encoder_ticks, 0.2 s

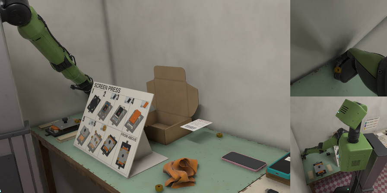R joints 33 27 24 -29 38, 548 -511 15, 0 0 -100, 68 -73 0, 16, tips 15 32 124, 24 64 125, 5 63 125, -10 40 59. Torso joints 820. Base. Camera -1203 -155 528, 90 -35 -26, -39 -92 -10
2425,2351,2319,1716,2481,16,15,32,124,24,64,125,5,63,125,-10,40,59,820,0,0,2048

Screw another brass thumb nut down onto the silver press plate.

2411,2353,2352,1697,2486,2,16,51,118,22,53,121,5,55,122,-10,41,57,820,0,0,2048
